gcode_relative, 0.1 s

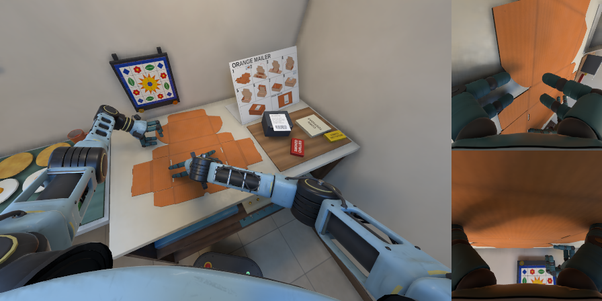R 475 199 11, 55 37 -75, -56 83 0, 112, tips 19 -95 112, 19 94 113, -19 95 113, -19 -94 113. L 588 394 22, 27 -62 -73, 33 -66 68, 42, tips 19 28 112, 19 -30 114, -19 -28 112, -19 28 113. Base. Head 8 52. Camera 124 11 578, 61 9 -79, 14 -99 0

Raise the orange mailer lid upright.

T2 G91 G1 X-0.2 Y0.8 Z-3.0 A0.3 B0.4 C-0.1 S40.2
